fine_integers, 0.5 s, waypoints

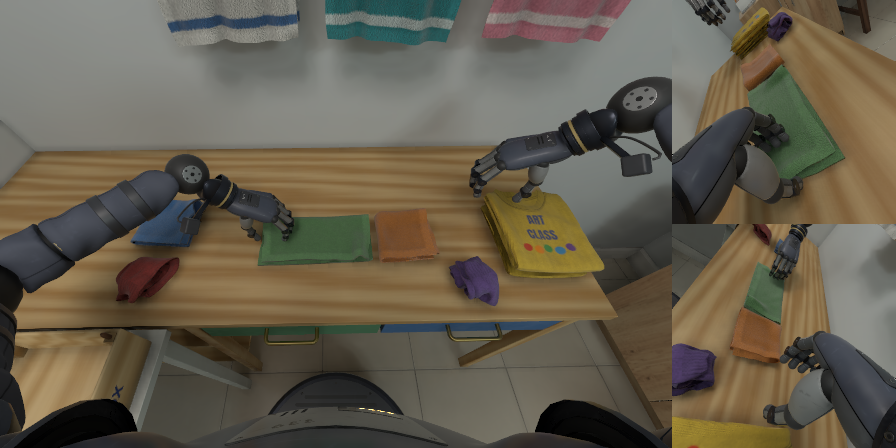R 494 -323 942, 0 0 -100, 24 97 0, 60, tips 15 9 124, 21 84 125, 4 84 125, -13 85 122, -28 87 110. L 480 155 808, 0 -7 -100, -4 100 -7, 50, tips 15 -14 124, 21 -79 125, 4 -79 125, -13 -79 122, -28 -82 109. Base. Head 0 54. Camera 123 0 1354, 58 0 -81, 0 -100 0
49391,-32293,94236,3869,31173,22,5966,1495,929,12449,2100,8386,12520,369,8405,12509,-1271,8490,12173,-2759,8701,10952,47978,15546,80829,603,-31332,1033,5001,1507,-1435,12443,2113,-7934,12522,414,-7938,12545,-1286,-7934,12180,-2765,-8176,10930,0,0,0,15,9487

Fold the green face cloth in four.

49371,-32271,94239,3869,31174,22,5996,1503,907,12448,2097,8405,12520,373,8423,12512,-1268,8509,12174,-2749,8699,10952,47982,15410,80012,594,-31421,1177,5040,1495,-1429,12469,2117,-7921,12520,422,-7904,12506,-1262,-8016,12242,-2717,-8216,10889,0,0,0,19,9484
